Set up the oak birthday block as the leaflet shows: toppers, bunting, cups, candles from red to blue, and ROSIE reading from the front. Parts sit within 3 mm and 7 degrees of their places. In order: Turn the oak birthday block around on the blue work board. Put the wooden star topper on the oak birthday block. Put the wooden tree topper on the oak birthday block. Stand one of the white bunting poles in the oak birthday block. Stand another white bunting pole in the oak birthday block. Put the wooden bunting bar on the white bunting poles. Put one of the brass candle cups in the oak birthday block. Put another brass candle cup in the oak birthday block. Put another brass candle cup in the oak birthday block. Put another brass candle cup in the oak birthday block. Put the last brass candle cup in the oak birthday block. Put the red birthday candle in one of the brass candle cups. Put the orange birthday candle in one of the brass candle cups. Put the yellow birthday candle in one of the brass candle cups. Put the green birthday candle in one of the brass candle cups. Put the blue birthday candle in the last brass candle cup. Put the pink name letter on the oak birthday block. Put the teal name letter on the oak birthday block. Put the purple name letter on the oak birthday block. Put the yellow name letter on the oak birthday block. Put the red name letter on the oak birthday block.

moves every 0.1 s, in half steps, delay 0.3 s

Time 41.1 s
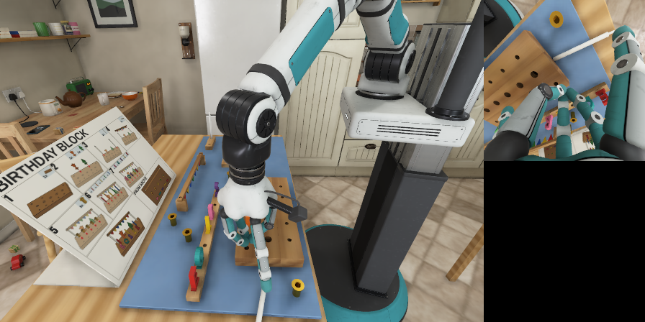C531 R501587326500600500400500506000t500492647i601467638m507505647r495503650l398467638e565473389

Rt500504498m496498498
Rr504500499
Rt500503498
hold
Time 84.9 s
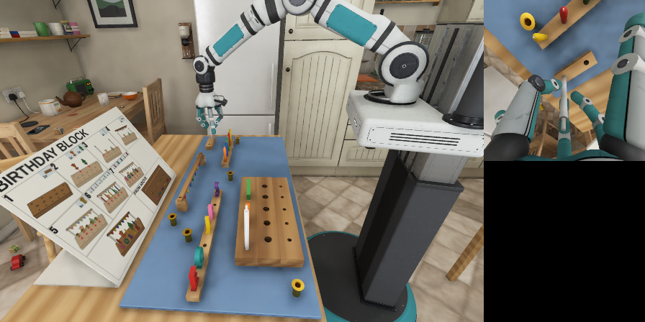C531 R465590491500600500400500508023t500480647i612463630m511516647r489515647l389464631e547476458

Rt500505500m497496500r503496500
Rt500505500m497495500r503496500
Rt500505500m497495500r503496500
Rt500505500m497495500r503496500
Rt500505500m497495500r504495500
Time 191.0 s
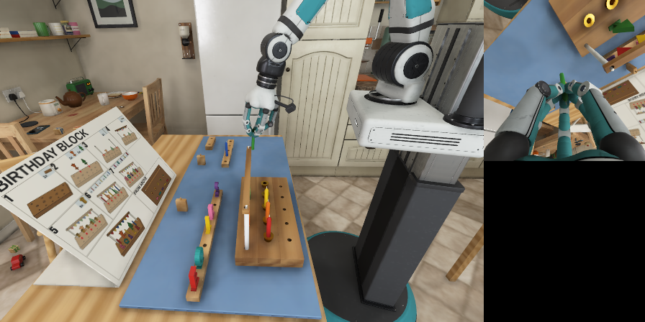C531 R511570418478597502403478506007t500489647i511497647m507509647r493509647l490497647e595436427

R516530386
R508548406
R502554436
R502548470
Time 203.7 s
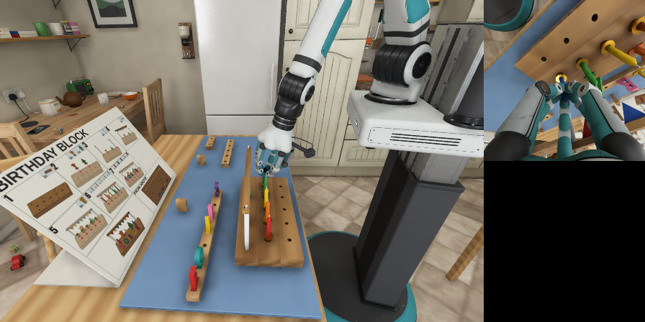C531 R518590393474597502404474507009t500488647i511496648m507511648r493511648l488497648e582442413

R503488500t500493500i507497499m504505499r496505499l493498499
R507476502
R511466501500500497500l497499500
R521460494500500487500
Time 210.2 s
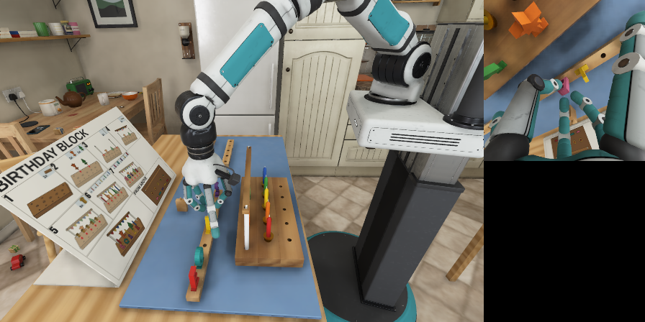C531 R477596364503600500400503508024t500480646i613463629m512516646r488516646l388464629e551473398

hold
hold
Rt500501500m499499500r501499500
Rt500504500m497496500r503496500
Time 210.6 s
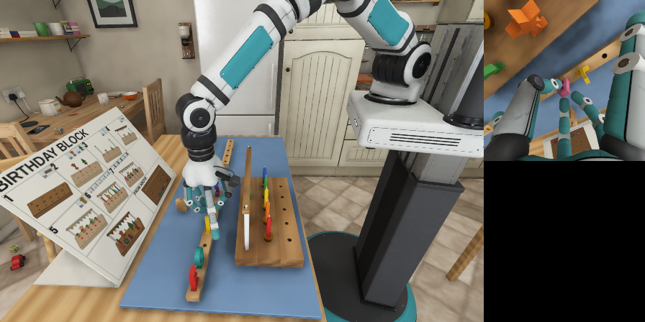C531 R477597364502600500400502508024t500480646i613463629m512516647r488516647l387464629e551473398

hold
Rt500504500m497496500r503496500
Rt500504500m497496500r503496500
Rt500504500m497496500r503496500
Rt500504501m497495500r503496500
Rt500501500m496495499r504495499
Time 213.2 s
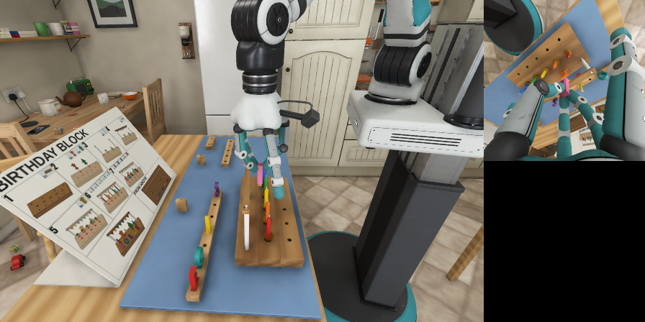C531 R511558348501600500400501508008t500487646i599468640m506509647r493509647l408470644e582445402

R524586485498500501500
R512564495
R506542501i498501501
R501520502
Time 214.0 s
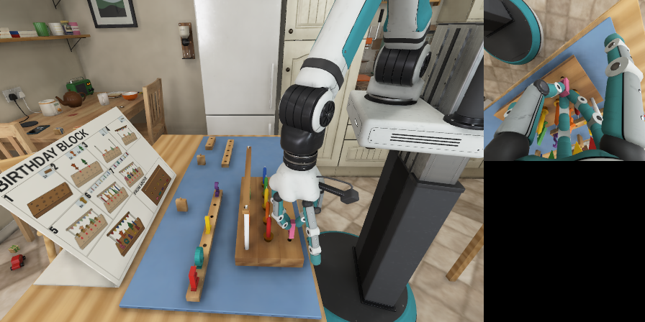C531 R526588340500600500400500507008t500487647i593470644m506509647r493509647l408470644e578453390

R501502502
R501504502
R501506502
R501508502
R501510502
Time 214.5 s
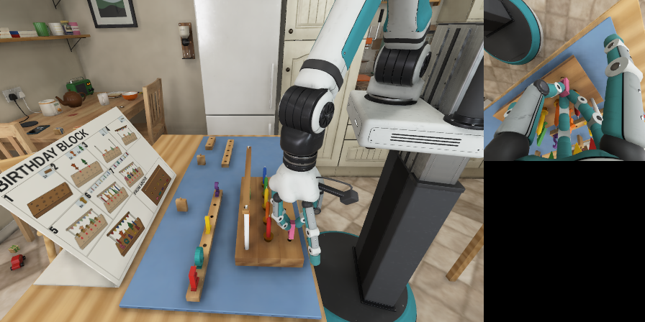C531 R526589340500600500400500507008t500487647i592470644m506509647r493509647l408470644e578453390

R501510502
R503508500
R503508500
R503508500
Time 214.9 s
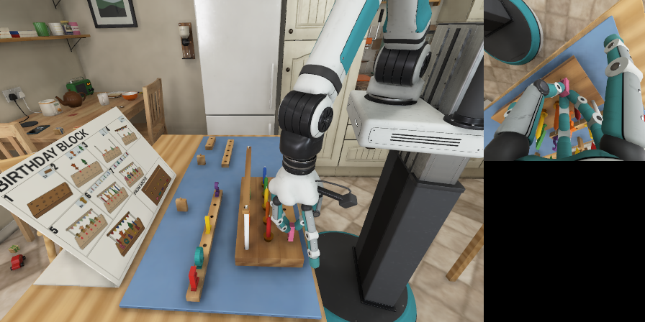C531 R526591340500600500400500507008t500487647i592470644m506509647r493509647l408470644e577454389

hold
hold
hold
R501500502t500505497i499500500m498497498r502496498
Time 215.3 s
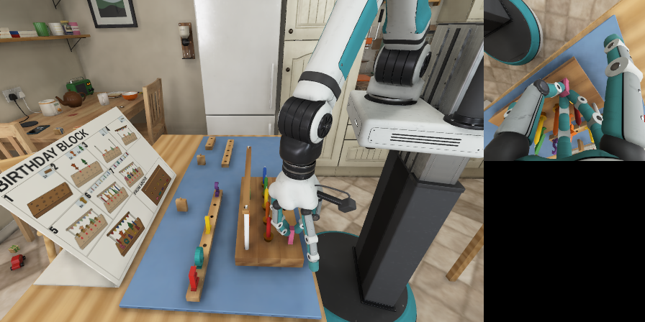C531 R526593339500600500400500507008t500487647i592470644m506509647r493509647l408470644e576455388

Rt500502499m499499499r501499499
Rt500499500i501500500m500501500r500501500
Ri501500500m500501500
Rt500499500m501501500r499501500
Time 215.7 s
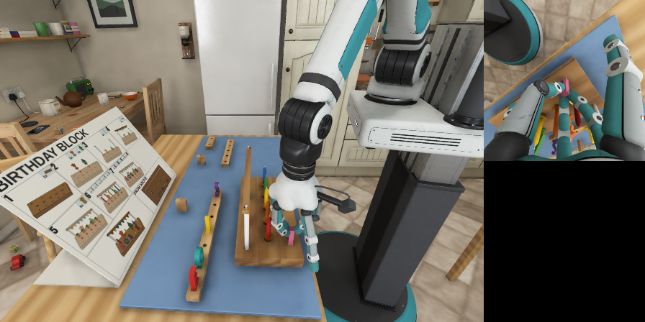C531 R526593339500600500400500507008t500487646i592470644m506509647r493509647l408470644e576455388

R503496503t500499500
R503492503t500497500m502502500r498502500
R501488502t500493500i506498496m504506500r496506500l493498496
R501478502t500494500i512496492l487496492
R500462500t500497500i515495489m503504500r497504500l487496492
R492438491i512496491l488496491
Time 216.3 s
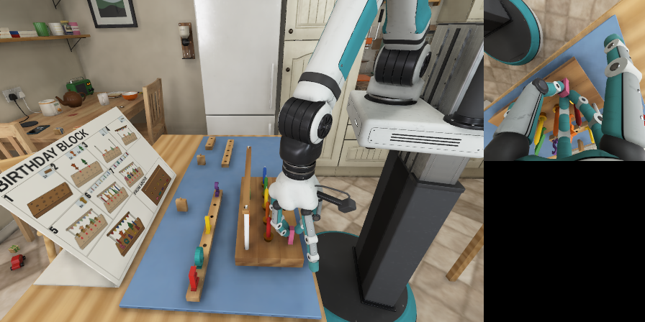C531 R526593339500600500400500507013t500485647i593470644m508511647r492511647l408470644e576455388

R479418478i509497493l491497493
R457416463l496499496
R433424449i504499497l496499497
R410448444l496499496
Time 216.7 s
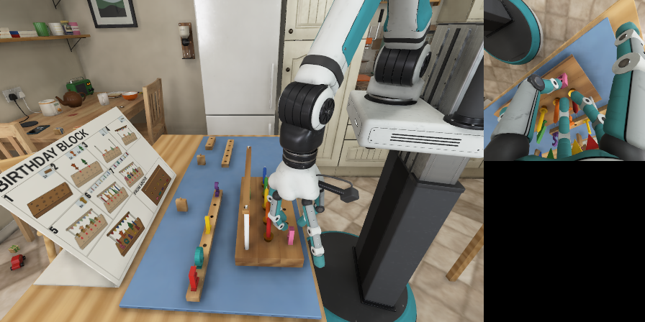C531 R525585338500600500400500507024t500479647i606466634m511516647r488516647l394465635e579452391

R395470451500502500500l495498495
R385494470l496499496
R385514489l498499498
R392540511
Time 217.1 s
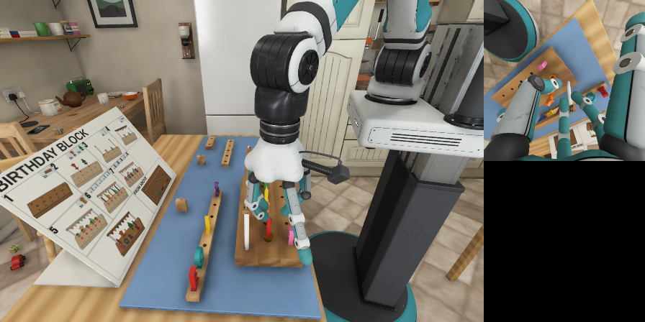C531 R511569328500600500400500507025t500479647i613464629m512516647r488516647l392465634e575455389

R407560525
R432576527
R458584524l496499496
R481574515
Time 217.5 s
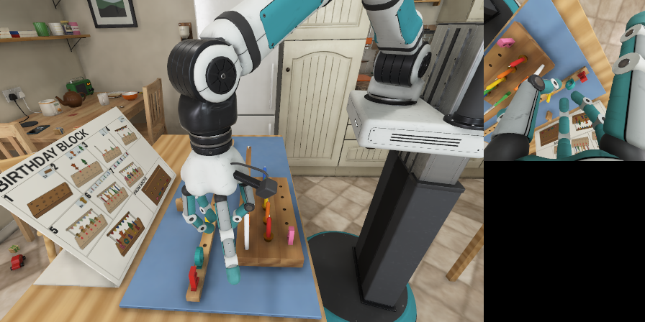C531 R486572324501600500400501508025t500479647i613464629m512517647r488516647l392465634e561472384

R496556508
R503540503
R504532502
R503516500l496499497
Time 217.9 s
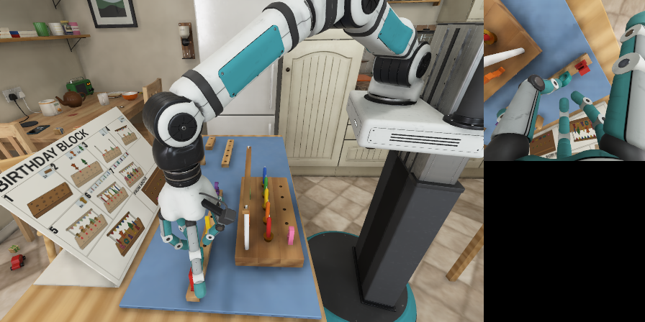C531 R475589329501600500400501508025t500479647i613464629m512517647r488516647l392465634e552486383

hold
hold
Rl497499497
hold
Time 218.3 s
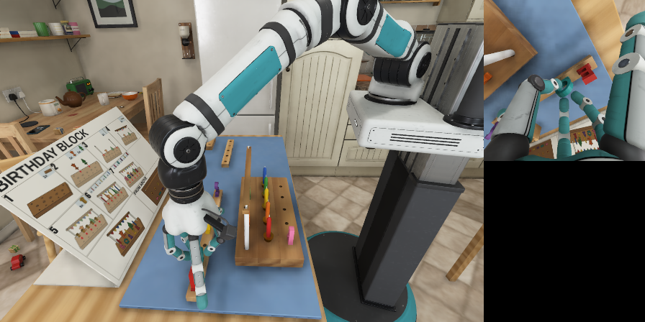C531 R475597329500600500400500508025t500479647i613464629m512517647r488516647l392465634e551489382

hold
hold
hold
Rt500504500m498496500r503496500
Rt500505500m497495500r504495500
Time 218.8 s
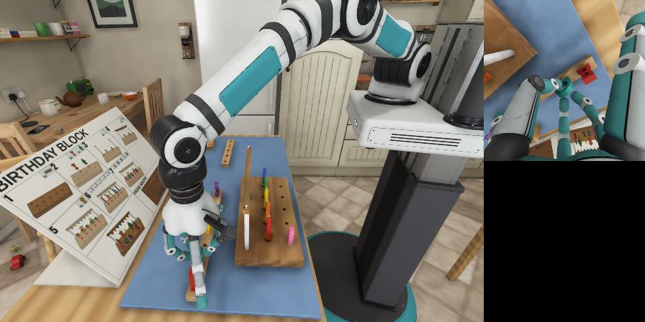C531 R475596329500600500400500508025t500479647i613464629m512517647r488516647l388464629e551489382

Rt500505500
Rt500506500m496495499r504495499
Rt500505500m496495499r504495499
Rt500506500m496495500r504495500
Rt500502499m499498499r501498499
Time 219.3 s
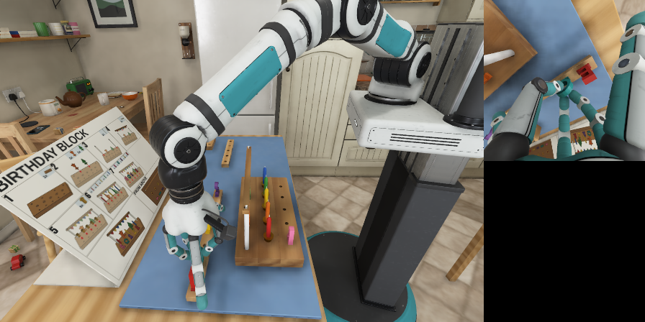C531 R475596329500600500400500508015t500485647i613464629m509512647r491512647l387464629e551489382

Rt500505496i498500501m498496496r503496496l502501502
Rt500507495i495501505m497495495r504495495l506502505
Ri494502505m497496497
R504490502t500508496i494502505m496495497l506502505
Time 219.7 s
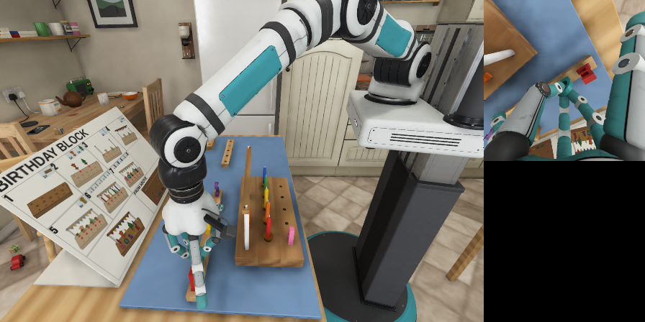C531 R475596329500600500400500508009t500487648i613464629m507510648r493510648l387464629e551489382

R504476502i494502505m496495498l506502505
R503460500i494502505r503495497l506502505
R507446499t500507497i494502504r503494497l506502504
R521428494i494502504l506502504
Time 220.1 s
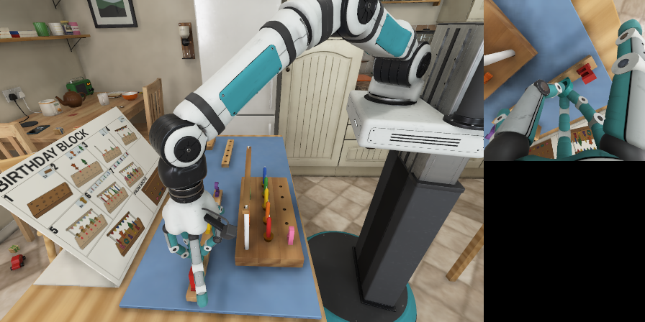C531 R475595329500600500400500508008t500488647i606466635m507510646r493510647l394466635e551488382

R538412487l506502504
R556404480i495502503l506502503
R572406480
R585418490
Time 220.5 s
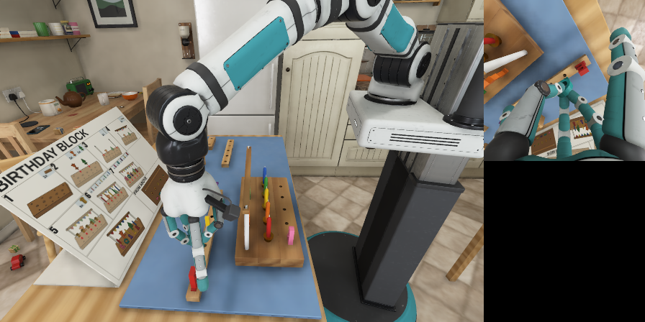C531 R478583328500600500400500508008t500488647i599468640m507510647r493510647l401468640e554482383

R596430504i497501501m497494496l503501501
R603450524
R605474549502498499500i497501501
R597504568
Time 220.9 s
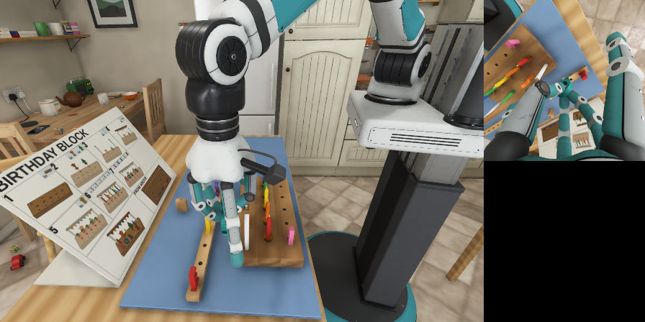C531 R494564325499600500400499508008t500488647i595469643m507510647r493510647l407470643e565465386

R583530579
R569554581
R556572578
R543582565
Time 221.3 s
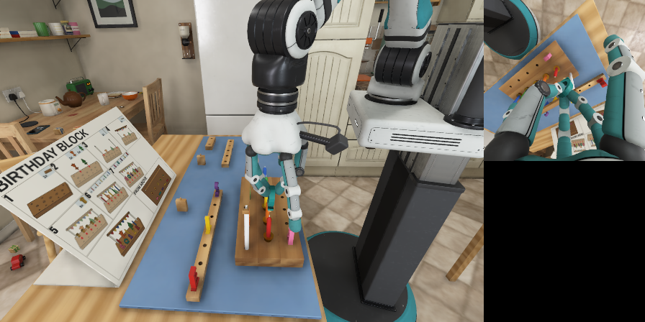C531 R515561336499600500400499507008t500488647i592470644m507510647r493509647l409471644e580449395

R528584547500498500500
R516574529
R507552512500500500500
R504530505
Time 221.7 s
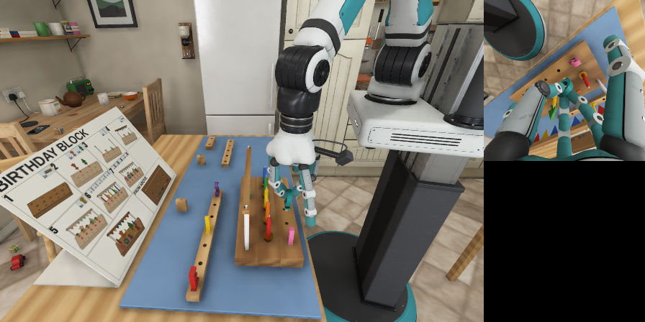C531 R526577351500600500400500507008t500488647i592470644m507510647r493509647l409471644e584445400

hold
hold
hold
hold
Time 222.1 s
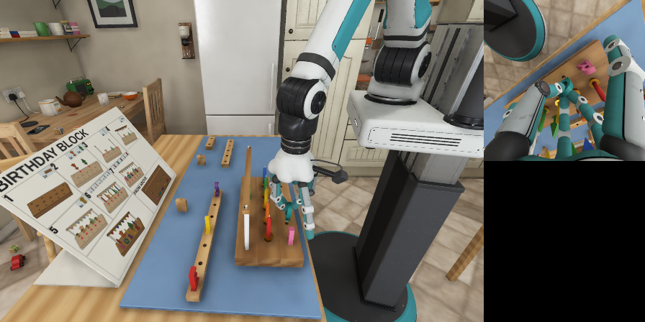C531 R527588353500600500400500506008t500488647i592471644m507510647r493509647l409471644e579448397

R503500500
R503504500
R503506500499502498500
R501506502
R503508503500500500500
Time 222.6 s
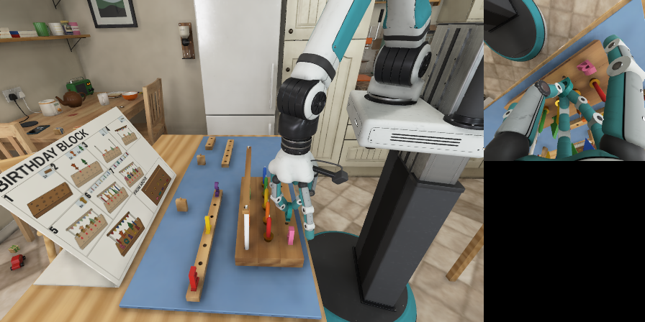C531 R527588353500600500400500506008t500488647i592471644m507510647r493509647l409471644e579449397

R503510503
R501510502
R498508501
R500508503
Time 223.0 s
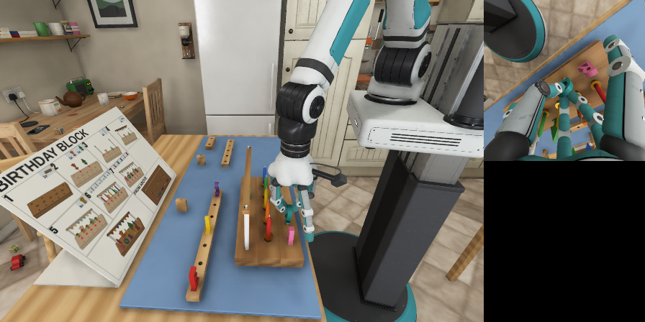C531 R527590353501600500400501507008t500488647i592471644m507510647r493509647l409471644e578449396

R500508503
hold
hold
hold
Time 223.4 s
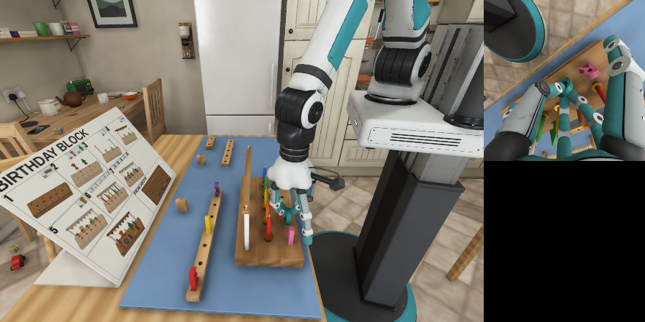C531 R527592354500600500400500507008t500488647i592471644m507510647r493509647l409471644e577451395

Rt500504498m499497499r501497499
R503500500t500501500m500499500r500499500
Rt500499500m500501500r500501500
Rm500501500r500501500
R501498502t500499499m501501499r499501499
R501496502t500499499i501500499r499501499l499500499
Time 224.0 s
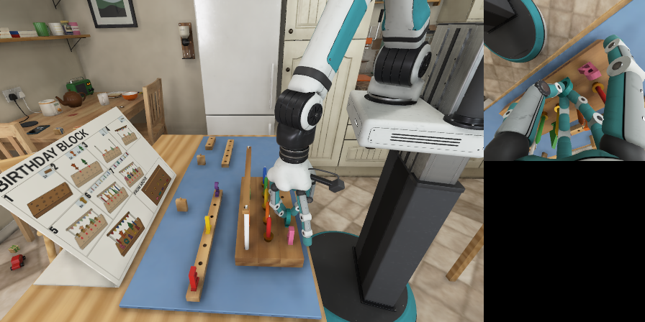C531 R527593353500600500400500507009t500487648i592471644m507510647r492510647l409471644e576451395

R501492502t500495499i503499499m504504499r497504499l497499499
R503488503t500493500i510496494m505506500r496506500l490497494
R503476503t500495500i512496493m504505500l484495490
R500460503i513496491l485495490
R490434510i511497492r499501500l489496492
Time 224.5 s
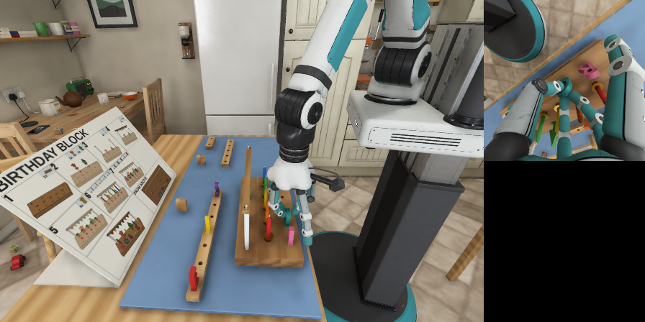C531 R527592353500600500400500507016t500483647i594470643m509513646r491513646l407470643e577451395

R477412522i509497493l494498495
R453408541i506498495l496499497
R433418557l497499498
R415440570500500497500
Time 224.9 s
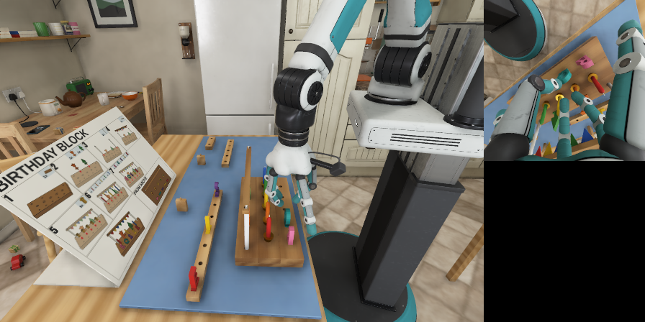C531 R525581355500600500400500507025t500480647i608465633m512517646r488516646l391465632e581447399

R404466576i502499498
R400494580502502499500
R401516578l498499498
R406542572i501500499l498499498
